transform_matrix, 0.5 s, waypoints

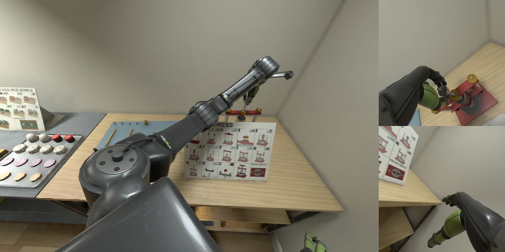R 368 -135 71, 58 0 -81, 81 -2 58, 96, tips 15 -12 123, 21 106 124, 4 106 125, -13 107 122, -28 104 102. L 681 330 292, 0 0 -100, -71 -71 1, 25, tips 15 -26 124, 24 -65 126, 7 -67 126, -10 -40 66, -21 -39 59. Base. Head 51 43. Camera 75 65 646, 46 57 -68, 78 -63 0
right matrix: 0.014 0.812 0.584 0.368 1.000 -0.016 -0.003 -0.135 0.007 0.583 -0.812 0.071; gripper: 0.096; thumb: 0.015 -0.012 0.123; index: 0.021 0.106 0.124; middle: 0.004 0.106 0.125; ring: -0.013 0.107 0.122; little: -0.028 0.104 0.102
left matrix: 0.706 -0.708 -0.004 0.681 -0.708 -0.706 -0.004 0.330 0.000 0.006 -1.000 0.292; gripper: 0.025; thumb: 0.015 -0.026 0.124; index: 0.024 -0.065 0.126; middle: 0.007 -0.067 0.126; ring: -0.010 -0.040 0.066; little: -0.021 -0.039 0.059
base: 0.000 0.000 0.000
head: 0.895 0.742

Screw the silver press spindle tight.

right matrix: 0.014 0.812 0.584 0.368 1.000 -0.015 -0.003 -0.134 0.006 0.584 -0.812 0.072
left matrix: 0.021 -1.000 0.005 0.680 -1.000 -0.021 0.004 0.331 -0.004 -0.005 -1.000 0.293; gripper: 0.006; thumb: 0.017 -0.042 0.120; index: 0.022 -0.057 0.123; middle: 0.006 -0.058 0.122; ring: -0.010 -0.040 0.062; little: -0.020 -0.039 0.056
head: 0.892 0.741
